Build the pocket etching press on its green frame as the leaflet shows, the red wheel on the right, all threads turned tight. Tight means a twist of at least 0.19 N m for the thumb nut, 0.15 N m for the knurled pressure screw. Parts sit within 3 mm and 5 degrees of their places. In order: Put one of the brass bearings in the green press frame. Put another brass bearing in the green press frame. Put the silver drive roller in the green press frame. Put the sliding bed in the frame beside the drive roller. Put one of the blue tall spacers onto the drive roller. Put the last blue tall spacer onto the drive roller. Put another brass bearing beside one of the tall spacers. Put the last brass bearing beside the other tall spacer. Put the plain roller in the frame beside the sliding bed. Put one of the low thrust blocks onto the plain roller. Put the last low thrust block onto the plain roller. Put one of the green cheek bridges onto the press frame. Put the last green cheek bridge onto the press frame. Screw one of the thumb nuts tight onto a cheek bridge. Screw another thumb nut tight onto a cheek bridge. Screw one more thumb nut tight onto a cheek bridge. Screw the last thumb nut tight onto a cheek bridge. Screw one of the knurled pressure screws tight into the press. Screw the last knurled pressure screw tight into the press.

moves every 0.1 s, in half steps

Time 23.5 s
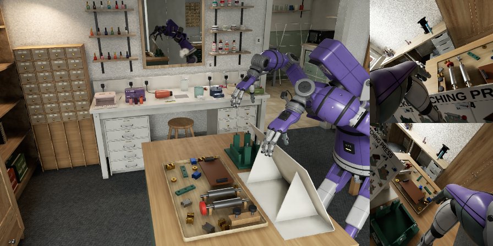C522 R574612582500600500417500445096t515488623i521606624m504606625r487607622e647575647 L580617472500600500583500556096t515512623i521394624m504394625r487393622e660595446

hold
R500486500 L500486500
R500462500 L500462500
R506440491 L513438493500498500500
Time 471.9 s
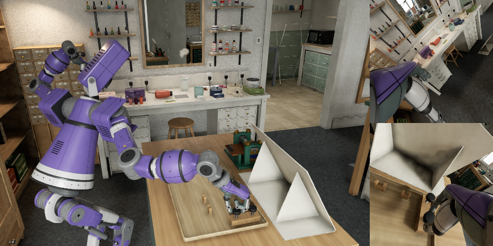C522 R543667448500600500600500494015t515525624i516568625m506544574r490540566e450631471 L340596684500600500482500402096t515512623i521394624m504394625r487393622e285601645

Rt501510497i501489497r500500497
Rm500500497
Rt500510498m500500497r500500497
Ri501490498m500500497r500500497
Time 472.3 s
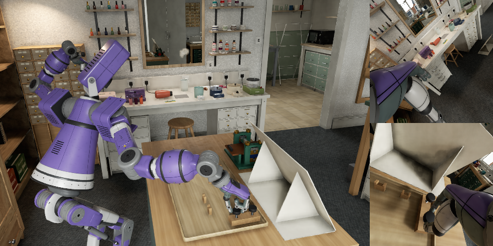C522 R543667448500600500600500494013t515527624i515566625m506544570r490540562e450632471 L340596684500600500482500402096t515512623i521394624m504394625r487393622e285601645

Rm500500497
Rm500500497r500501497
R500496500
R500476500m500500497r500501497
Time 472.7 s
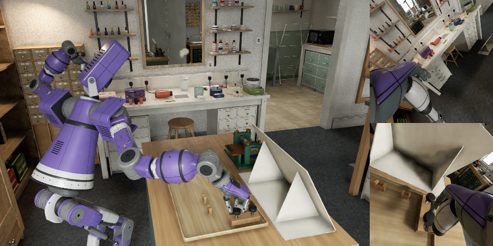C522 R543667448500600500600500494013t515527624i515566625m506544567r490541559e450631471 L340596684500600500482500402096t515512623i521394624m504394625r487393622e285601645

R499452504
R493436526500496500500
R486432552500490500500m500501498r500501499
R477450578500484500500
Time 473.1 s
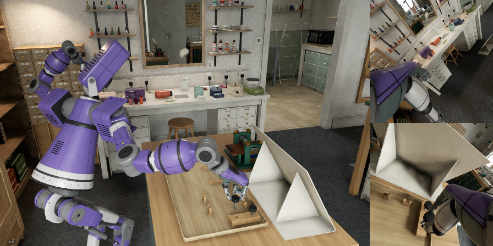C522 R542655453500600500600500497013t515527624i515566625m506544564r490542556e449627469 L340596684500600500482500402096t515512623i521394624m504394625r487393622e285601645

R471468600500480500500
R469478608500478502500e474512495
R471482608502478502500e487512498
R475482609502476502500e496510501
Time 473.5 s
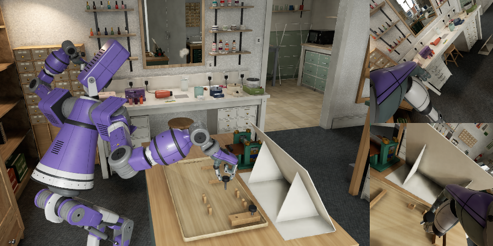C522 R536649475500600499599500513014t515527624i515566625m506545563r490543556e443628468 L340596684500600500482500402096t515512623i521394624m504394625r487393622e285601645

R482480612502476502500
R492480612502476500500
R498480613502476500500
R503480614500476502500e548490515
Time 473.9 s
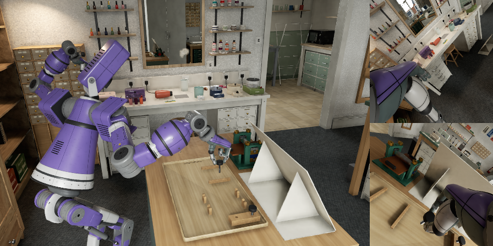C522 R533645499500600499595500530014t515527624i515566625m506545563r490543556e447627468 L340596684500600500482500402096t515512623i521394624m504394625r487393622e285601645

R507480615500474502500e555492520
R514480611502474500500
R522480610502476500500
R530480608500476502500e575476538
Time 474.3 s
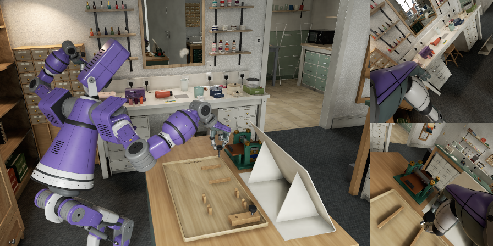C522 R536640524500600500588500547014t515527624i515566625m506545563r490543556e460624474 L340596684500600500482500402096t515512623i521394624m504394625r487393622e285601645

R537480603500476500500e579480549
R543480602502476500500
R545480601502476500500
R550482598500476500500
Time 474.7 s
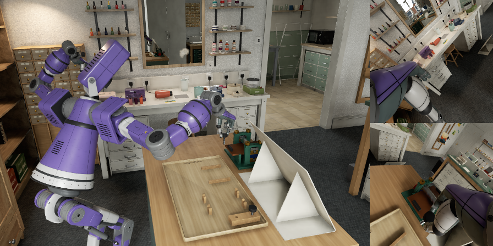C522 R545636546499600500578501563014t515527624i515566625m506545563r490543556e477618485 L340596684500600500482500402096t515512623i521394624m504394625r487393622e285601645

R558482594502478498500
R566484593502478498500
R570484586500478498500
R572484583500478498500
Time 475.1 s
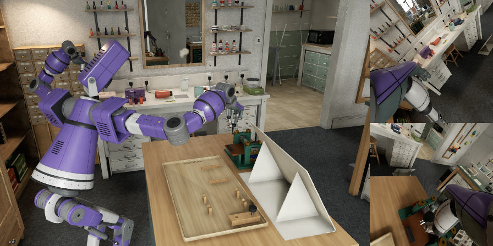C522 R559632566499600500566501575014t515527624i515566625m506545563r490543556e492612504 L340596684500600500482500402096t515512623i521394624m504394625r487393622e285601645

R571488579502480498500
R564506573502482498500
R550526557500486498500e521482585 Le500500498
R529538531
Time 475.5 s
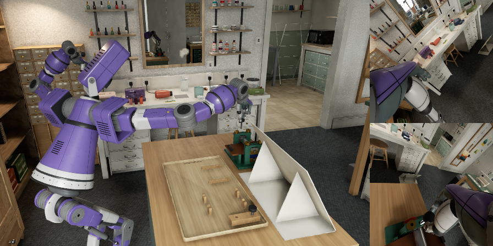C522 R572634582499600500555501584014t515527624i515566625m506545563r490543556e500607527 L340596684500600500482500402096t515512623i521394624m504394625r487393622e285601645

R511538506
R503526495
hold
hold
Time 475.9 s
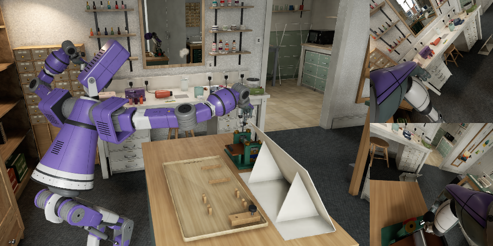C522 R573639583499600500555500584014t515527624i515566625m506545563r490543556e500608528 L340596684500600500482500402096t515512623i521394624m504394625r487393622e285601645

hold
R500500498500500498500
hold
R500502500500500498500
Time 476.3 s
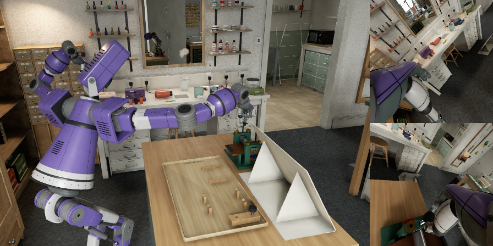C522 R573639583500600500555500584014t515527624i515566625m506545563r490543556e500608527 L340596684500600500482500402096t515512623i521394624m504394625r487393622e285601645

R500506500
R500508500
R500508500
R500512500
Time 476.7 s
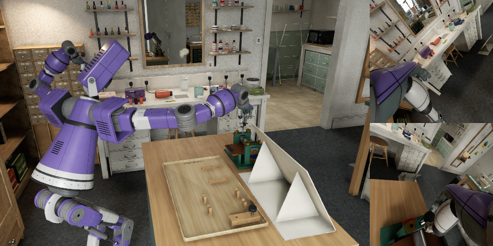C522 R573640583501600500555500584014t515527624i515566625m506545563r490543556e500609526 L340596684500600500482500402096t515512623i521394624m504394625r487393622e285601645

R502500500
hold
Rt500509498i502489497r500501500
hold
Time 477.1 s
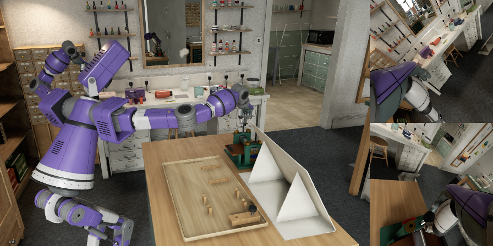C522 R574640583501600500555500584014t515527624i515566625m506545563r490543556e500609527 L340596684500600500482500402096t515512623i521394624m504394625r487393622e285601645

hold
hold
R498496500
R498492500500498500500
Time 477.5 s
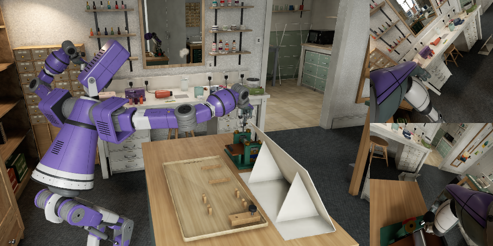C522 R573639583501600499555500584014t514526624i515566625m506545563r489544556e500609527 L340596684500600500482500402096t515512623i521394624m504394625r487393622e285601645

hold
R500498500
hold
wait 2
R500502500
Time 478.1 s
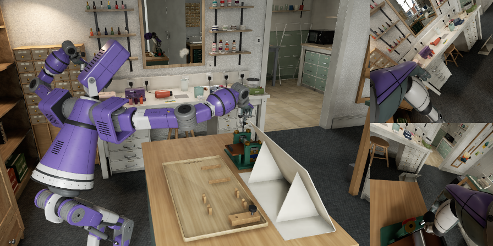C522 R573639583501600500554500584014t514526624i515566625m506545563r489544556e500609527 L340596684500600500482500402096t515512623i521394624m504394625r487393622e285601645

R500502500500500502500
R502502500503502504500
R502502500
R500504500500500502500
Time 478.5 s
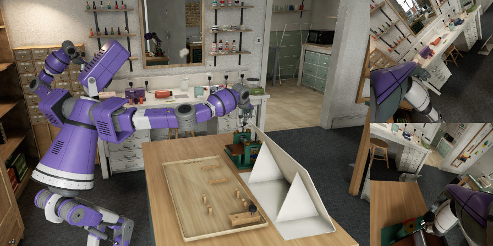C522 R573639583499600501555500584014t514526624i515566625m506545563r489544556e500609527 L340596684500600500482500402096t515512623i521394624m504394625r487393622e285601645

R498504500
R500504500
hold
R500502500
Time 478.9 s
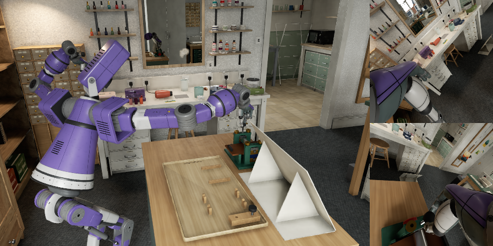C522 R573640583499600501554500584014t514526624i515566625m506545563r489544556e500609528 L340596684500600500482500402096t515512623i521394624m504394625r487393622e285601645

hold
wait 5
R500502500
R500506500
R500508500
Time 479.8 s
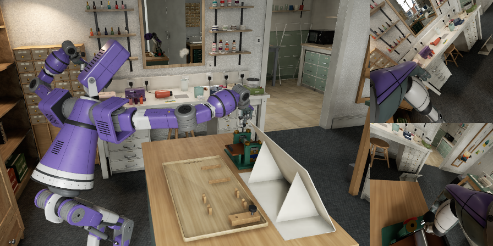C522 R573641583499600501554500584014t514526624i515566625m506545563r489544556e500609527 L340596684500600500482500402096t515512623i521394624m504394625r487393622e285601645

R500506500
R500504500
hold
hold
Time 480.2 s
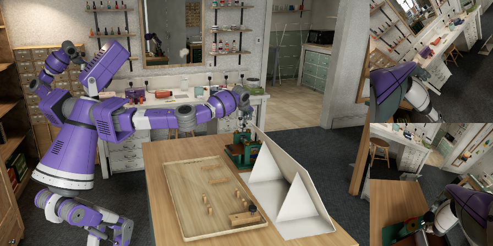C522 R573642583499600501554500584014t515526624i515566625m506545563r489544556e500609527 L340596684500600500482500402096t515512623i521394624m504394625r487393622e285601645

hold
hold
R500500500500512500500t502514497i502486496r500499500
R500500498500524500500t503527491i504473489m500500502r500499501
R500500498500528500500t506540482i507461479m500500501
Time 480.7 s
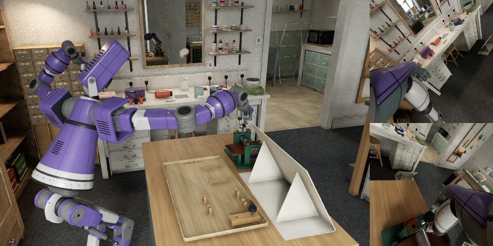C522 R573642583499600501564500577012t515528624i515565625m507545564r490543557e499610525 L340596684500600500482500402096t515512623i521394624m504394625r487393622e285601645

R500500500500526500500t505540481i508461478
R500496500500516500500t506541480i509459477m500500499r500500499
R500492500
Rr500501499
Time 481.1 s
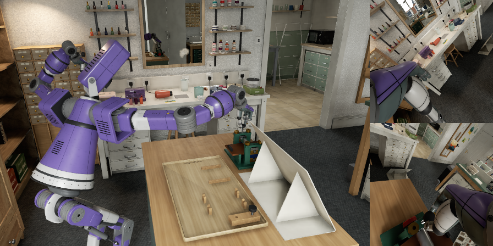C522 R573642583499600500571501571012t515528624i515565625m507545563r490543556e499610523 L340596684500600500482500402096t515512623i521394624m504394625r487393622e285601645

hold
hold
R500496500500500498500t502522493i504477492
R500498498t500499500i500499500r500499500
Ri500501500
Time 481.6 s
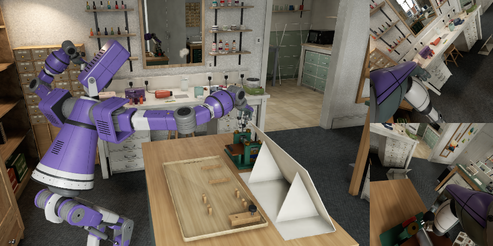C522 R573641583500600500571500571013t515527624i515566625m507545563r490543556e499610523 L340596684500600500482500402096t515512623i521394624m504394625r487393622e285601645

R498500500t500499500i500501500
R490502510t500499500i500501500
R477502517t500498500i500502500
R462500504t500495500i500505500m500499504r500499504
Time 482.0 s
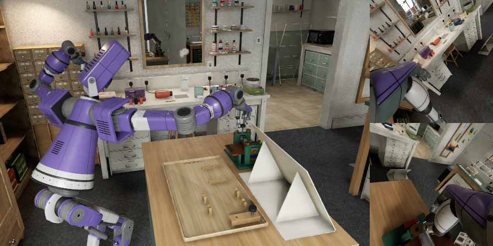C522 R571642585500600500571500571016t515525624i515568625m507545563r490543556e499610522 L340596684500600500482500402096t515512623i521394624m504394625r487393622e285601645

R460500484t500496500i500503500m500499507r500499505
R493500475t500498500i500501500m500499507r500500506
R534500477500500500500m500500506r500499505
R548502466m500500504r500499505
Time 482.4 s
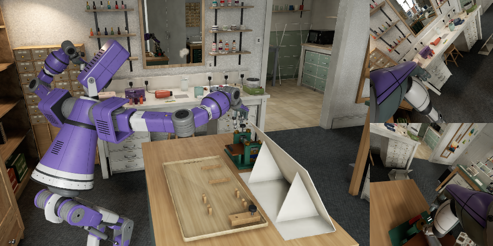C522 R568641582500600501570500572022t515522624i517573626m507543571r490541563e497611518 L340596684500600500482500402096t515512623i521394624m504394625r487393622e285601645

R547504452m500500503
R550504486t500501500i498493499
R555500538
R519500553i500499500
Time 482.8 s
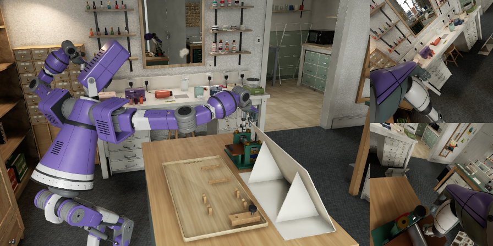C522 R580641580499600501571500571020t515522624i514571625m507543574r490541566e500609529 L340596684500600500482500402096t515512623i521394624m504394625r487393622e285601645

R471502538e497498484 Le500500500
R455500531
R457500541t507500501
R450500516t510504500
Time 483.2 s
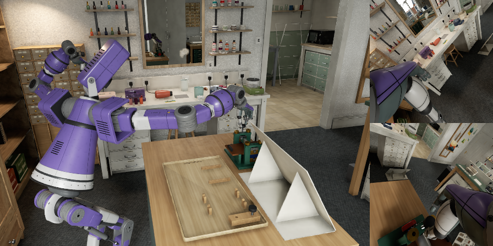C522 R573642587500600500571500571026t511517625i515571625m507543574r490541566e500610526 L340596683500600500482500402096t515512623i521394624m504394625r487393622e285601645

R445502470t507507500
R482500451t501502500
R527500460t499500500
R546502464
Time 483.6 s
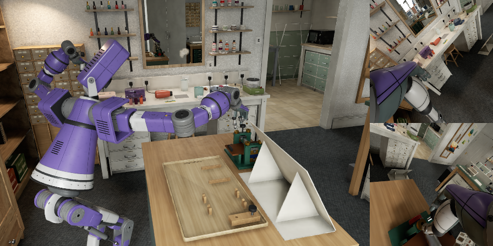C522 R568641582500600501570499571021t516523625i517573626m507543574r490541566e497611518 L340596684500600500482500402096t515512623i521394624m504394625r487393622e285601645

R547504452
R549504482t499500500
R556500534i500495499
R521500553i500499500
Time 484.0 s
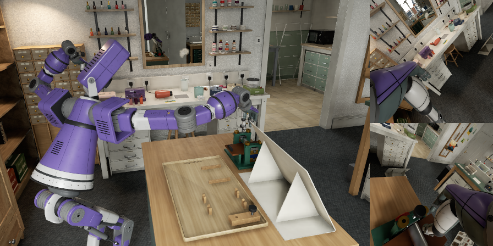C522 R580642579499600501571500571020t515522624i515571625m507543574r490541566e500609529 L340596684500600500482500402096t515512623i521394624m504394625r487393622e285601645

R473500540
R457500529
R457500541t507501500e497498486 Le500502500
R451500520t509504500
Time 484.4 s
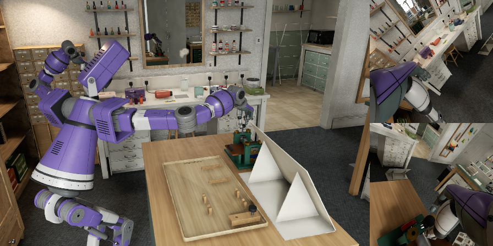C522 R573642587500600500571500571026t511517625i515571626m507543574r490541566e500610526 L340596683500600500482500402096t515512623i521394624m504394625r487393622e285601645

R444498475t508507500
R478500449t501502500
R523500461
R544502467t498500500
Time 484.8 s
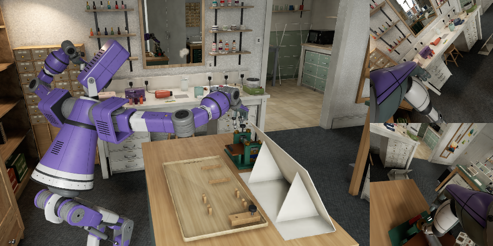C522 R568641582500600501570499571020t516523624i517573626m507543574r490541566e497611518 L340596684500600500482500402096t515512623i521394624m504394625r487393622e285601645

R545504452
R549504478
R557500529i499494499
R527500554i500499500
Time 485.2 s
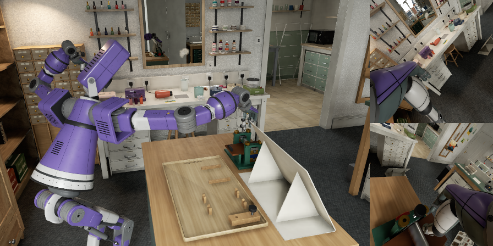C522 R579642579499600501571500571020t515523624i515571626m507543574r490541566e500609528 L340596684500600500482500402096t515512623i521394624m504394625r487393622e285601645

R478500541
R457498529
R457500541
R452500524t509504500
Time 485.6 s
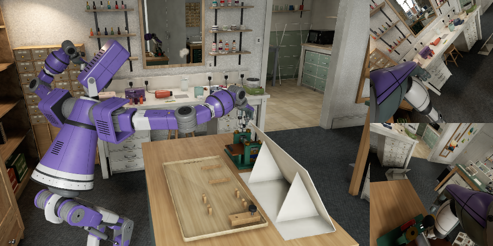C522 R574642586500600500571500571026t510516625i515571626m507543574r490541566e500610526 L340596683500600500482500402096t515512623i521394624m504394625r487393622e285601645

R441500479t508508500
R470500451t502503500
R520500459t499500500
R545502469t498499500
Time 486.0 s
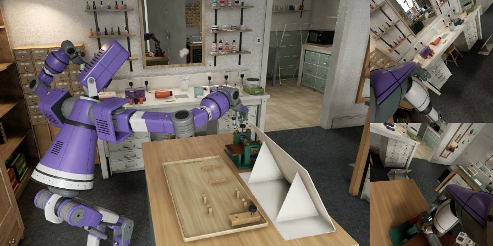C522 R568642582500600501570499571020t517523625i517572626m507543574r490541566e497611518 L340596684500600500482500402096t515512623i521394624m504394625r487393622e285601645

R547504452
R548502474i498493499e509486535 Le500502500
R556500525i500493499
R531496553i500499500
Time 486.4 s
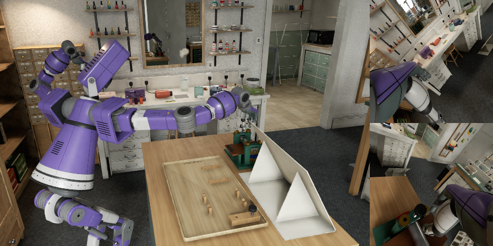C522 R579642578500600501571500571020t515522625i515571626m507543574r490541566e500609527 L340596683500600500482500402096t515512623i521394624m504394625r487393622e285601645

R482502544
R457500531i500501500
R457500541t506501500
R466498535t509504500
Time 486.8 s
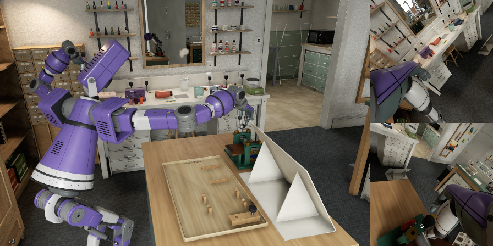C522 R574642586500600500571500570026t510516625i515571626m507543574r490541566e500610526 L340596683500600500482500402096t515512623i521394624m504394625r487393622e285601645

R473500506t508508500
R483502479t502504500
Rt499500500
hold
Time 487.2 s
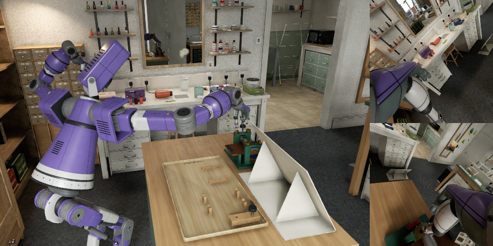C522 R570642586500600500571500571019t517523625i515571626m507543574r490541566e498610521 L340596684500600500482500402096t515512623i521394624m504394625r487393622e285601645

hold
hold
R500500498
hold
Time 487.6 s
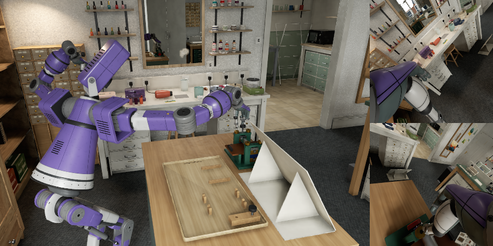C522 R570642586500600500571500571020t515522624i515571626m507543574r490541566e498610521 L340596684500600500482500402096t515512623i521394624m504394625r487393622e285601645

R502498498
hold
hold
R496500499
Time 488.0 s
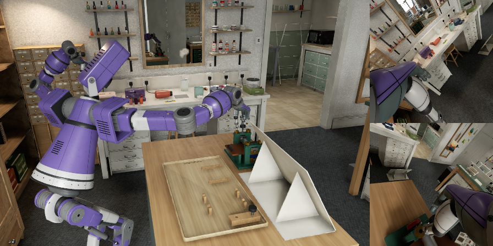C522 R570642586500600500571500571020t515522624i515571626m507543574r490541566e498610521 L340596684500600500482500402096t515512623i521394624m504394625r487393622e285601645

R479500488
R469500476
R498500472
R536502474
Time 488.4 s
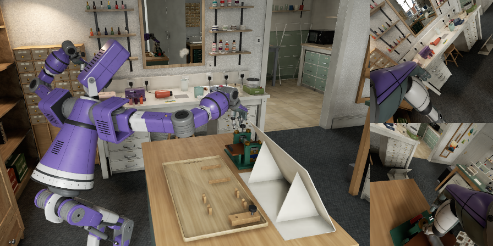C522 R566642582500600500570500571020t515522624i516571626m507543574r490541566e497611516 L340596684500600500482500402096t515512623i521394624m504394625r487393622e285601645

R550502463
R547504452
R551502488i499492499
R555500538
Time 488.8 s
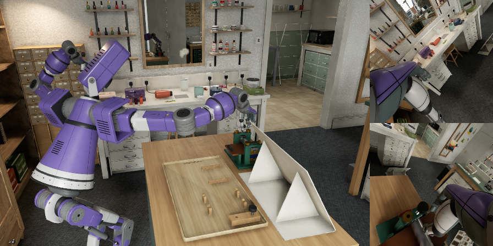C522 R577642576500600501571500571020t515522624i515572626m507543574r490541566e499610523 L340596684500600500482500402096t515512623i521394624m504394625r487393622e285601645

R517500554i500499500
R471500538e497498484 Le500502500
R455500531e495500466
R457498541
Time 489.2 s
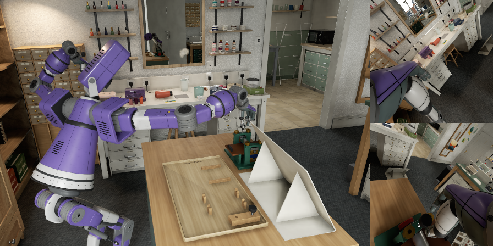C522 R576642584500600499571500570022t509520624i515571625m507543574r490541566e500609526 L341596684500600500482500402096t515512623i521394624m504394625r487393622e285601645

R452498516t509505500
R447502468t506507500
R482502451t501502500
R527500464t499500500
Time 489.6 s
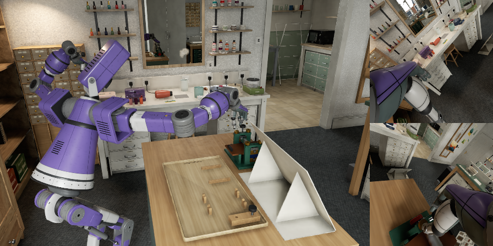C522 R567642582500600500571499571019t517523625i516572626m507543574r490541566e497611516 L340596684500600500482500402096t515512623i521394624m504394625r487393622e285601645

R546502464t498499500
R547502452
R549502482i498492499
R556498534i500495499
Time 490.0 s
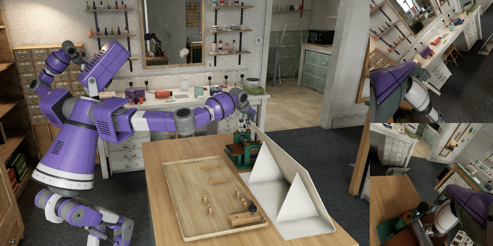C522 R577642576500600501571500571020t515523625i515572626m507543574r490541566e499610522 L340596684500600500482500402096t515512623i521394624m504394625r487393622e285601645

R521500553i500499500
R473502540
R457500529i500501500
R458500543
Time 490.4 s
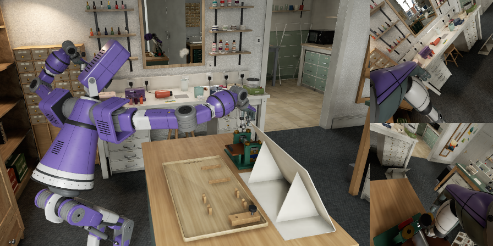C522 R575642584500600500571500570023t508519624i515571625m507543574r490541566e500610526 L340596684500600500482500402096t515512623i521394624m504394625r487393622e285601645

R453500520t508504500
R443500473t507507499
R476500450t502502500
R523498461t499500500
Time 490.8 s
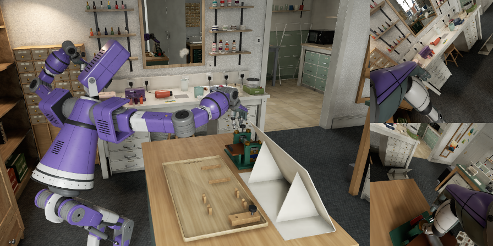C522 R566642582501600500571499571020t517523624i516572625m507543574r490541566e497612516 L340596684500600500482500402096t515512623i521394624m504394625r487393622e285601645

R546502466
R547504452
R551502478i498492499e510486541 Le500502500
R557498529e519476594
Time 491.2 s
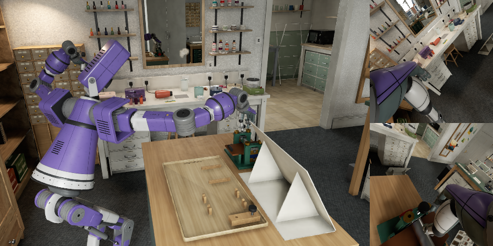C522 R576643576499600500571500571020t515523624i515572625m507543574r490541566e499610522 L340596684500600500482500402096t515512623i521394624m504394625r487393622e285601645

R527498554i500499500
R478502541
R457500531
R457498541
